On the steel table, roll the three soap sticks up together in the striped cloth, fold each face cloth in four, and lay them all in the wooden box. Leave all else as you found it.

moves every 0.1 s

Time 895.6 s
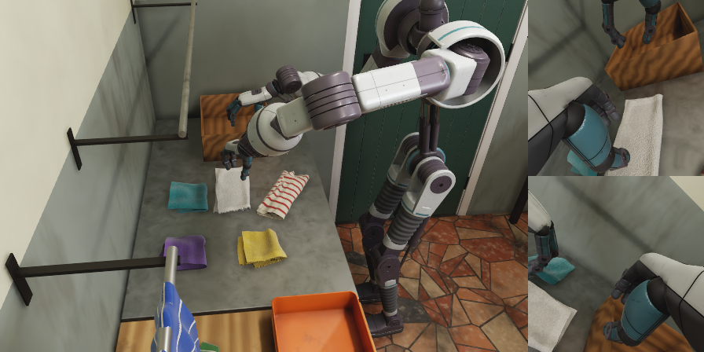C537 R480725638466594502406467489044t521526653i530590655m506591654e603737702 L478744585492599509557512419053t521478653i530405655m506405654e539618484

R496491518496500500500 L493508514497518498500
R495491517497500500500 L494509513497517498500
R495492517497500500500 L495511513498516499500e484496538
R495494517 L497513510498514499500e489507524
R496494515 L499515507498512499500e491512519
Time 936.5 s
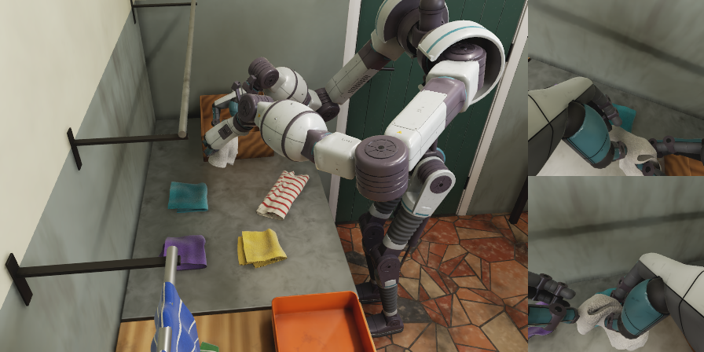C537 R467708589489584447406508534008t523538654i532566655m506567655e563727676 L466700569491569572582464545035t521470653i530415655m506415654e568647453

R499500501503499499500 L500498499t500502500i500497500m500497500
R499500501503499499500 L500498499
R499500502504500499500 L500497498
R499501502504500498500 L501497497
R499501501505499498500 L501497497
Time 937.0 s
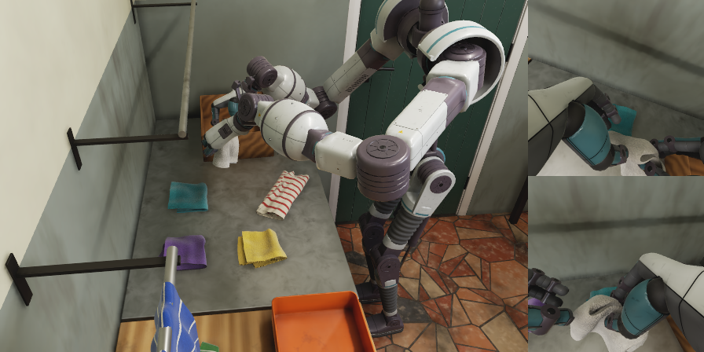C537 R466708590491588453406508534008t523538654i532566655m506567655e560725676 L466699568491569572582464545040t521473653i530412654m506412654e569646452

R499501501505499499500 L500497496
R498501502506499500500 L500494494
R498503502507498501500 L501491492
R499504501509496503500 L502488490
R499505502510495505500 L502487487
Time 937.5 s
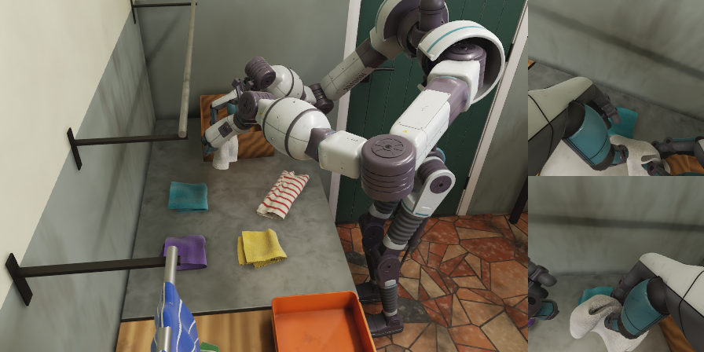C537 R466710591491593464405503531008t523538654i532566655m506567655e557722677 L467695564491569572582464545040t521473653i530412654m506412654e571644450

R499505502511495506500 L502485485
R498507502511495506500 L502486483e511489491
R498508502510494505500 L502488482
R498508503509494505500 L502492482
R498508503508494504500t500528491 L503497481499501501500
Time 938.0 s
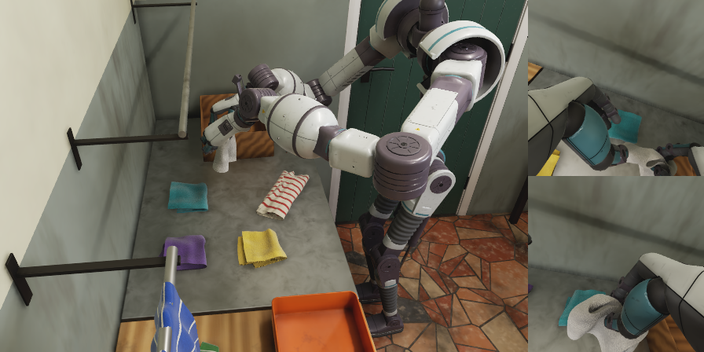C537 R464714593484597481403488521008t524538654i532566655m506567655e555719682 L468689555491569572582464545040t521473653i530412654m506412654e577640446

R497509503507495504500e499494512 L503500480497501503500
R497510504507495503500 L504504477495502505500
R497512504507494503500 L506506475492503508500
R497514505506493503500 L507510473489504510500
R496514504505493503500 L508511473488505512500
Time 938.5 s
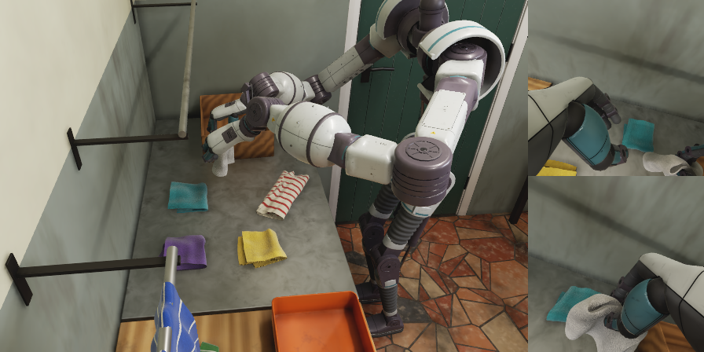C537 R462720595480598491402481509008t525538654i532567656m506567655e555717688 L470691542486576564587479544040t521473653i530412654m506412654e587640441

R496513504505494502500 L508511473487506513500
R497513504505494502500 L508511473487505513500e524501489
R497511504505495502500 L507511476487505513500e522501491
R497511504504496502500 L506511479488504512500e519503493
R497508503503496502500 L505509483491503510500
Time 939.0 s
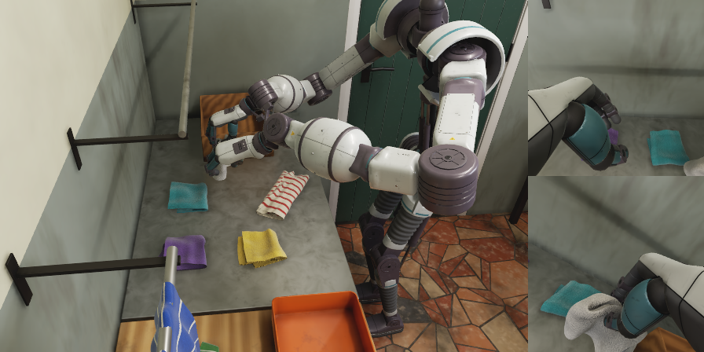C537 R460726598477597498403477497008t525538654i532567656m506567655e556716693 L473697529472584547592510537040t521473653i530412654m506412654e599641436

R498508502 L504509488493503507500
L502505494
R499500500500499500500
hold
hold
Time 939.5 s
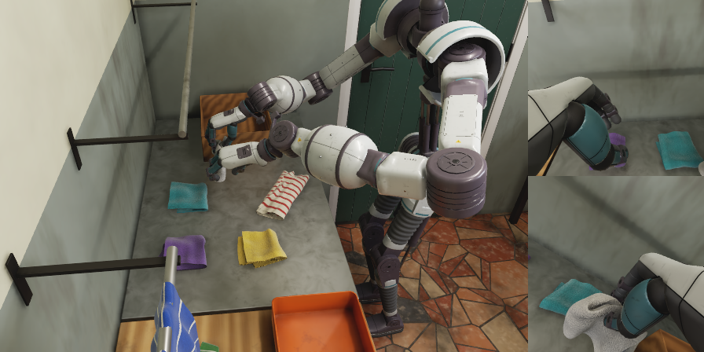C537 R460728598477597499403476494008t525538654i532567656m506567655e557716694 L474700525468585542592518534040t521473653i530412654m506412654e602643434

hold
hold
hold
hold
hold
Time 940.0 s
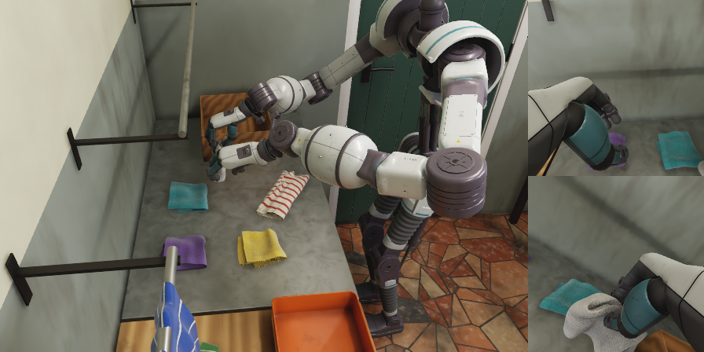C537 R460728598477597499403476494008t525538654i532567656m506567655e557716694 L474700525468585542592518534040t521473653i530412654m506412654e602643434

hold
hold
hold
hold
hold
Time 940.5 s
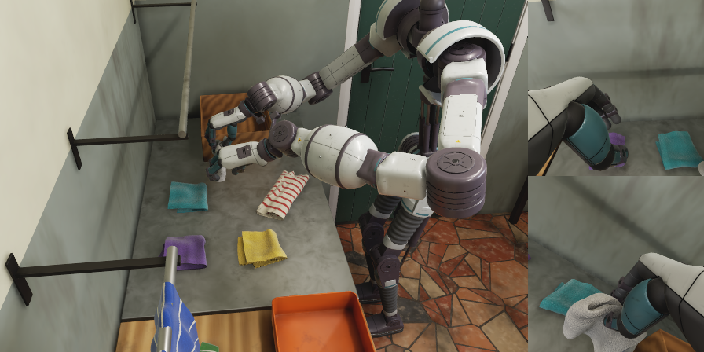C537 R460728598477597499403476494008t525538654i532567656m506566655e557716694 L474700525468585542592518534040t521473653i530412654m506412654e602643434

hold
R498501501500499504500
R497503502500499508500
R497506503499499511500
R497507503499498513500
